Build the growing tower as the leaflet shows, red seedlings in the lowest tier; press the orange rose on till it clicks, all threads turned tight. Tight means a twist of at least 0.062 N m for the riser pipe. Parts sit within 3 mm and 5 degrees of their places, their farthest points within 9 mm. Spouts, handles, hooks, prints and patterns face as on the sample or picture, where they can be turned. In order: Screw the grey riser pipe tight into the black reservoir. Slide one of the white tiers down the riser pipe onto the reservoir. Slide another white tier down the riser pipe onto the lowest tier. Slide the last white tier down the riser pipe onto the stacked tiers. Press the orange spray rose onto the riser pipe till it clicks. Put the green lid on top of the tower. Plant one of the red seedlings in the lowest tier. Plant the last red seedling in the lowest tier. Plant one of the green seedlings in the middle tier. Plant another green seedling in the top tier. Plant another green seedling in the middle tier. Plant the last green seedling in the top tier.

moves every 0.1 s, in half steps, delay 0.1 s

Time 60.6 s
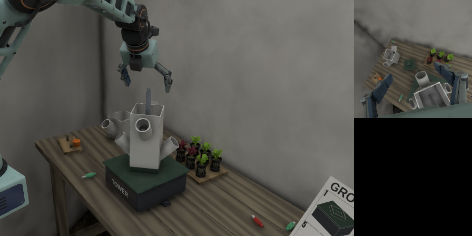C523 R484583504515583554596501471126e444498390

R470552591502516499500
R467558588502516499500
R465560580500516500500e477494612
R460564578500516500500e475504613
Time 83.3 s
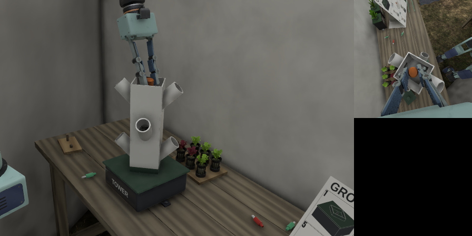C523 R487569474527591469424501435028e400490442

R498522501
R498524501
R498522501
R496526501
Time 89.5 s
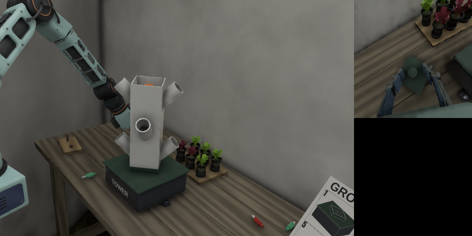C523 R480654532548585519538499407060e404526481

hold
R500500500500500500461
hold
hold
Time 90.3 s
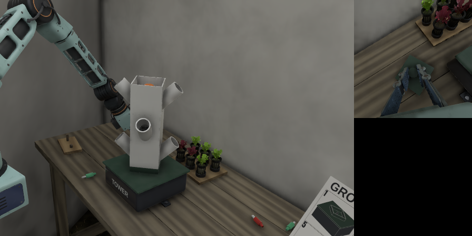C523 R480654532548585519538499407026e404526481

R502502499500500500493
R502502499500500500504
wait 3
R500502500
hold
hold
R500480500
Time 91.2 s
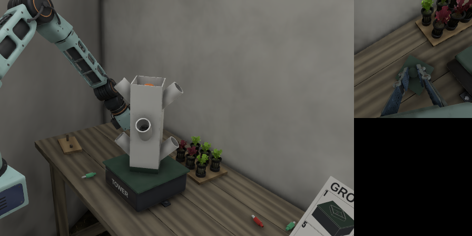C523 R480654532548585519538499407026e404526481

R500454500500502500500
R499422498500512500500
R501402497500522500500
R501388497500528500500
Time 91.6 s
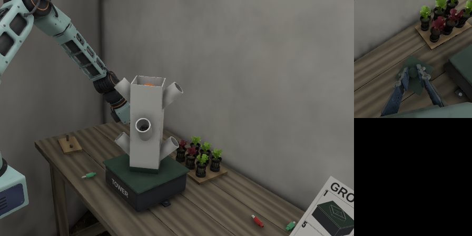C523 R480641532549585517532500405026e401517475

R503380495500532500500
R501378491500532500500
R503380489498532501500
R504378486498532501500
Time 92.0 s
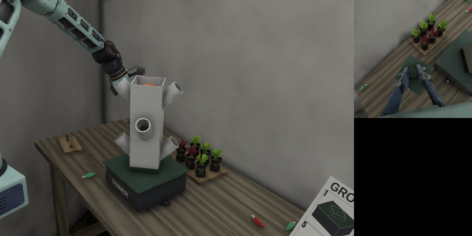C523 R480615530552585505509500400026e396508468

R503382484500532500500
R504380478500534500500
R504380473498534501500
R506382467498534501500
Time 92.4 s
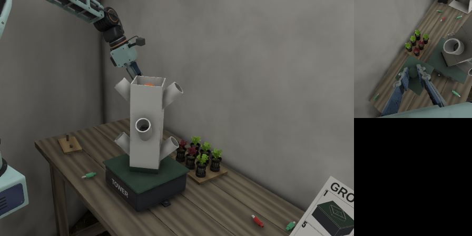C523 R481589526551586492484501401026e395503462

R508386460497532499500
R509390449497532499500
R508396439500534500500
R509410424500534500500
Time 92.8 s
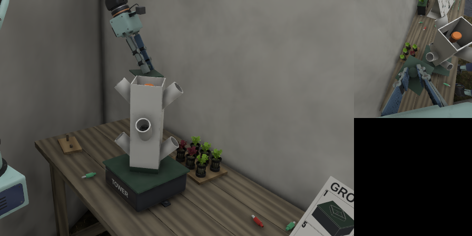C523 R482564516547586480461500408026e397499458

R513424408497532499500
R513448395497532499500
R511474388498532501500
R512498387498532501500
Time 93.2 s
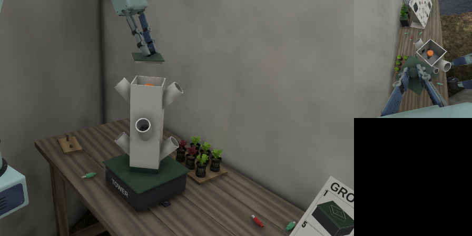C523 R484549495542586469439501421026e397493449

R510514398498528501500
R507518422498522501500
R505514448500516500500
R502506474
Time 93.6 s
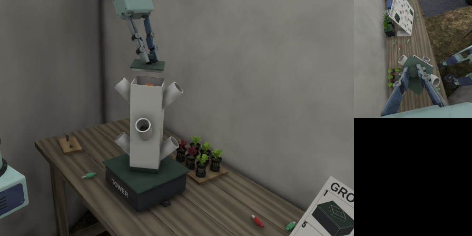C523 R486551475534586462425500434026e397490442

hold
R501500502
hold
hold
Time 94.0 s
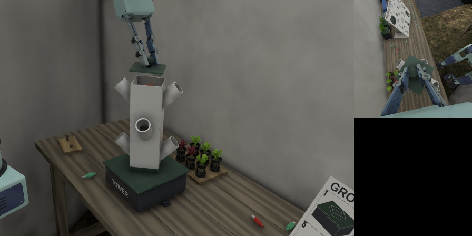C523 R486552473534586461424500435026e397489441

hold
R500516500
R503532501502502499500
R503534501
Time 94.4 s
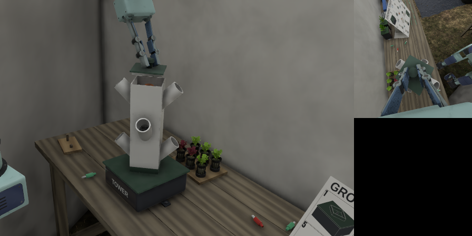C523 R487554473534586461424501435026e397490442

R503530501
R500526500
R500522500
R500512500
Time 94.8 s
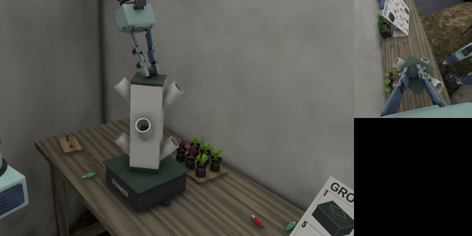C523 R487561473534586461423501436026e397490443

R500506500501500502500
hold
hold
R500508500501500502527
hold
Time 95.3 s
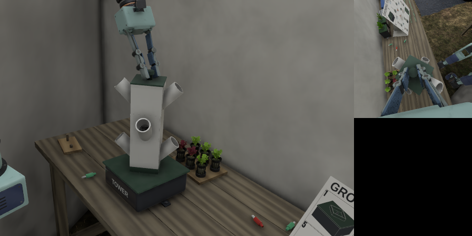C523 R487561473534586461423501436026e397490443

hold
hold
hold
hold
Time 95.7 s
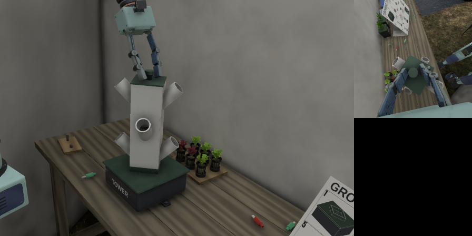C523 R487561473534586461423501436051e397490443

hold
hold
R498484501
R496462508
R493444532500498500500
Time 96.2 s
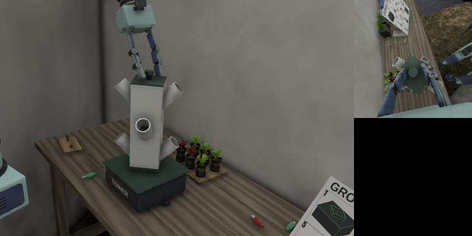C523 R487557474533586461423501436053e398490443

R490444560500496500500
R492466588501494502500
R500498601501494502500
R514538598501492502500
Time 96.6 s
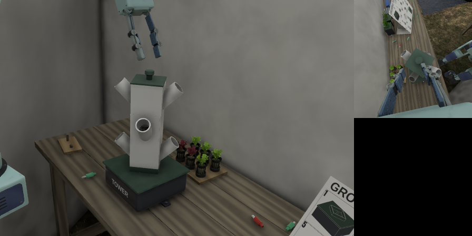C523 R485550492534587463426501433053e401497454

R524572583503492501500
R533592565503492501500
R537602551503492501500
R537606539503492501500
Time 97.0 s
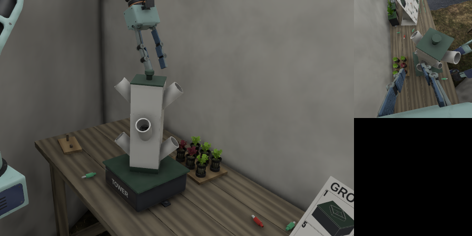C523 R491568507535587466430500428053e407508466

R539610530502492499500
R539608523504492499500
R540610519504492501500
R539610517503492501500
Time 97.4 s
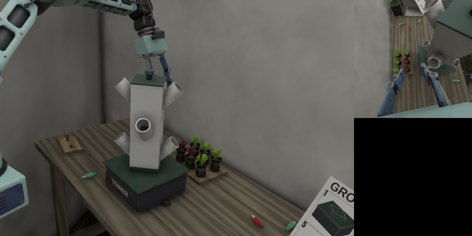C523 R500593513536588469434500425053e413517473

R540608515503492501500
R540610513503492501500
R541610510503492501500
R538606509503492501500
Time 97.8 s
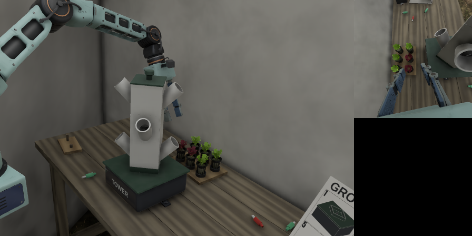C523 R508617515536589471439499421053e421530479

R533590506504492499500
R526570502
R518546503502496499500
R509522503
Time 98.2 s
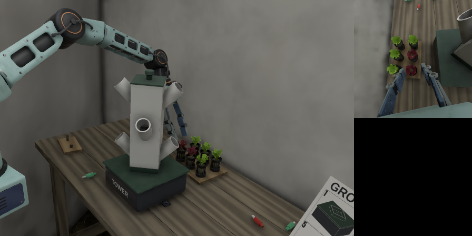C523 R514633516537589473442500418053e426539481

R502506499
hold
R500500500
hold
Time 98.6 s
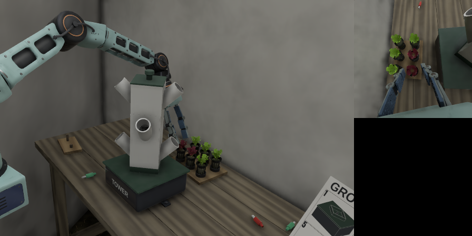C523 R515634517538589474443500418053e426539481

hold
hold
R503516503
R507532508
R508540506
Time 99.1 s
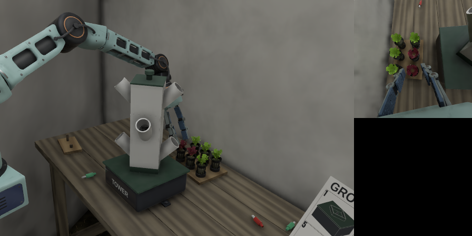C523 R515637517537589474442500418053e427542481

R506536500500502500500
R505530496
R503524497
R502514499
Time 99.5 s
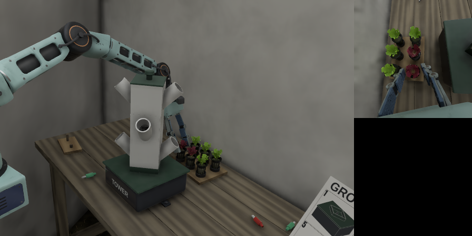C523 R516644517537589473442500419053e429547482

R502506499
hold
R500500500500500500485
hold
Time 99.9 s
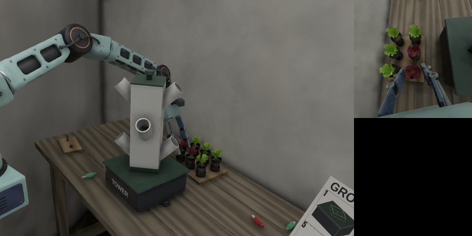C523 R517645517537589473442500419052e429548482

hold
hold
hold
hold
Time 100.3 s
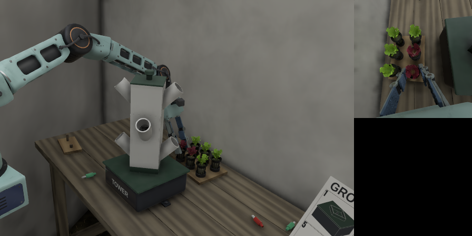C523 R517645517537589473442500419039e429548482

hold
hold
R499480498
R500456500
R500438500500496500500
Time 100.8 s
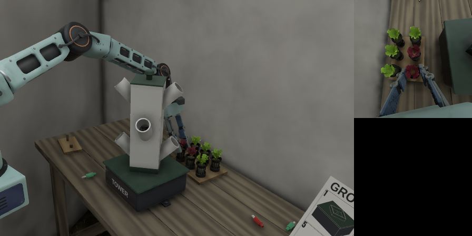C523 R517640517537589473442500419038e429545482

R504430501504492501500
R513416502512474498500
R521406502518456496500
R525394500522448497500
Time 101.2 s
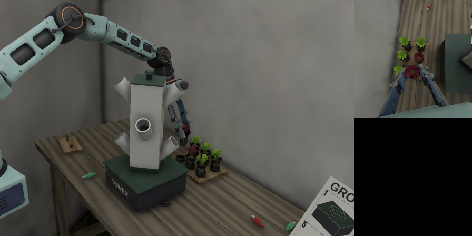C523 R519622517542590488459507409039e426527474

R530394495525444500500
R534398487527444504500
R535398478525444505500
R537406465523444507500
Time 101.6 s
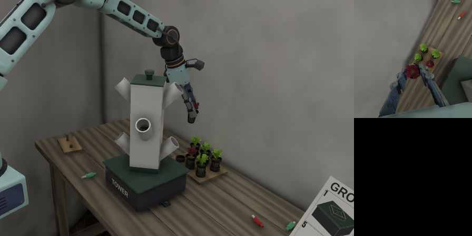C523 R526600514537590523499525403039e433506450

R539418450523444512500
R539442431521442514500
R534468416520444517500
R525496406519444519500
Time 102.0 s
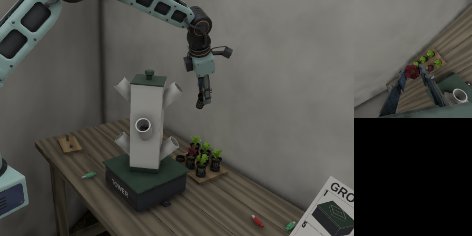C523 R534587500512587547534541415039e449505427

R512522404519444519500
R496540407515444522500
R482550409512444524500
R466552425509448522500
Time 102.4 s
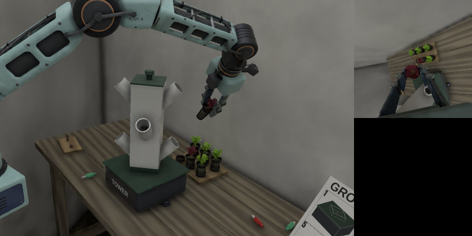C523 R534594480477581555557557441039e467522415

R454546441507454521500
R456534459504464518500
R467524475502474512500
R479514488500486506500
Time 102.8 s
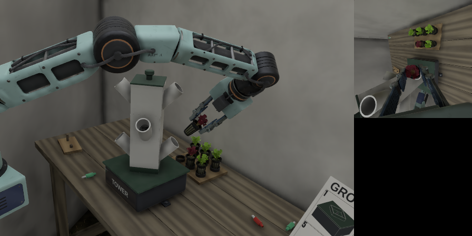C523 R525601470453574548564566460039e474534413

hold
hold
hold
R499500498
hold
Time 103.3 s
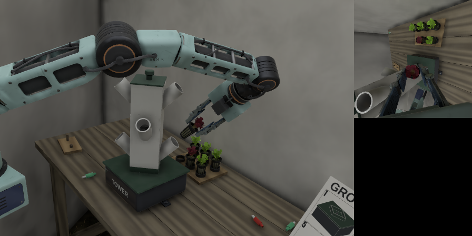C523 R524601470452574547564567461039e474535413

hold
hold
R488514502499498503500
R476528503
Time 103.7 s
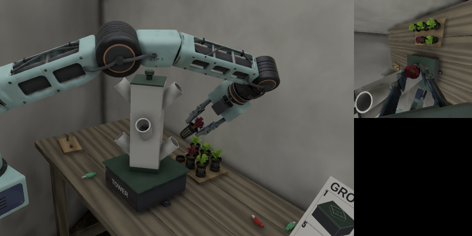C523 R523603469451574546563567461039e474534413

R470534505
R467532502
R469530501
R471530503
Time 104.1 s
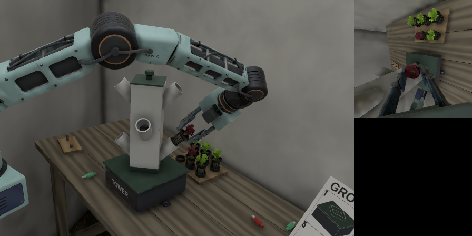C523 R516610470450573546563567461039e472529412

R475524502500498500500
R482518502
R490510501
hold
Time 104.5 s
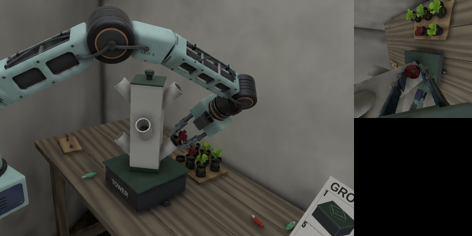C523 R512614470450573546563567462038e471527411

hold
R498500501500500500515
hold
hold
hold
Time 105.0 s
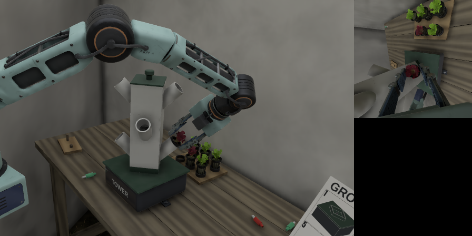C523 R512614470450573546564567462054e470527411

hold
hold
hold
R515484493
R532464488500502500500
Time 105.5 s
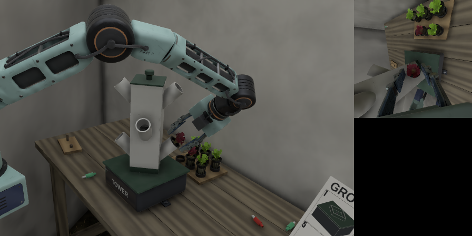C523 R513613470450573546563567462054e471527411

R551452488499510496500
R563450495498520492500
R578452509498536486500
R587458523496550480500
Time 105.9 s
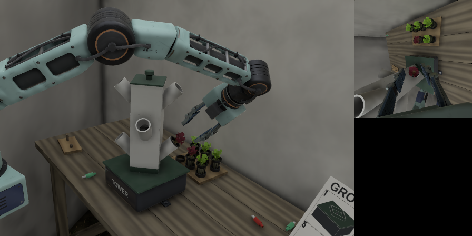C523 R527602469462577552561563451054e471527411

R592458532493558479500
R590460539489560478500
R587466548487560479500
R575476558485560480500
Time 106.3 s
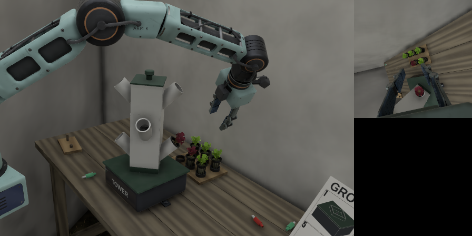C523 R546594478498584554542550424054e464518416

R545504568482560483500
R511530574481560485500
R478554570479560486500
R455570556477560488500
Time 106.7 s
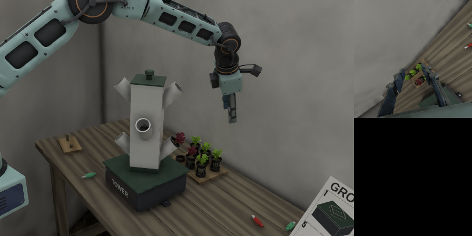C523 R550599493528589535509534406054e453511434

R442580543476562491500
R440580536475560495500
R437584533475560500500
R438584528473560500500
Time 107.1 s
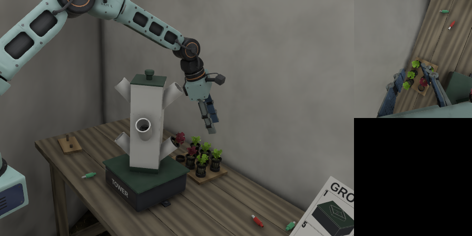C523 R538616501541591502467517407054e437518461

R438580524473558502500
R445570519478552505500
R456556514483540505500
R471538509489526504500
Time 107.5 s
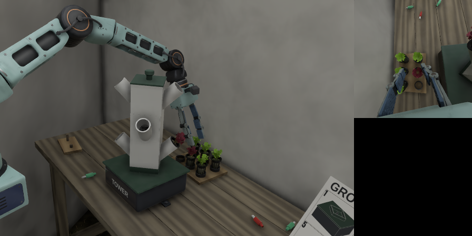C523 R526630506535589472434502425054e433539478

R485520505494514502500
hold
hold
hold
